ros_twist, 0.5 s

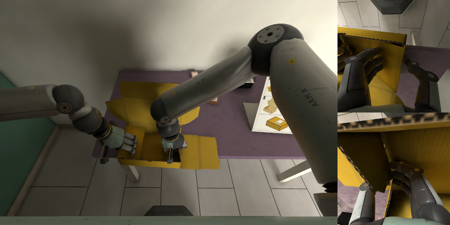R 422 -29 18, 10 -14 -98, 5 99 -14, 0, tips 0 -7 141, 23 -2 142, 0 5 144, -23 2 144. L 398 182 75, 7 -22 -97, 8 97 -22, 48, tips 0 34 145, 23 -34 147, 0 -32 146, -23 -32 147. Base. Head 0 52. Camera 128 2 659, 61 0 -79, 0 -100 0

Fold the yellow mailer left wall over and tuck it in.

right_twist: {linear: {x: 0.000, y: 0.000, z: 0.000}, angular: {x: 0.00, y: 0.00, z: 0.00}}
right_gripper: {position: 0.000}
right_thumb: {thumb_x: 0.000, thumb_y: 0.000, thumb_z: 0.000}
right_index: {index_x: 0.000, index_y: 0.000, index_z: 0.000}
right_middle: {middle_x: 0.000, middle_y: 0.000, middle_z: 0.000}
right_ring: {ring_x: 0.000, ring_y: 0.000, ring_z: 0.000}
left_twist: {linear: {x: -0.001, y: 0.002, z: -0.043}, angular: {x: 0.11, y: -0.01, z: 0.01}}
left_gripper: {position: 0.038}
left_thumb: {thumb_x: 0.000, thumb_y: -0.012, thumb_z: -0.001}
left_index: {index_x: 0.000, index_y: 0.007, index_z: 0.000}
left_middle: {middle_x: 0.000, middle_y: 0.009, middle_z: 0.000}
left_ring: {ring_x: 0.000, ring_y: 0.007, ring_z: 0.000}
cmd_vel: {linear: {x: 0.000, y: 0.000}, angular: {z: 0.000}}
head: {pan: 0.00, tilt: 0.00}
